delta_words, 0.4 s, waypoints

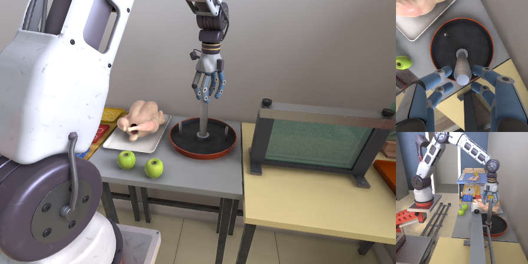R 45 319 729, 0 100 1, 69 -1 72, 36, tips 18 -26 146, 18 26 146, -18 25 146, -18 -26 146. Base. Camera 520, 1 55 84, 100 -3 0

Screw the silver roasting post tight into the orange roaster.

R right 5 away 14 ccw 52 close 1t500500500i500500500m500500500r500501500 B500500500
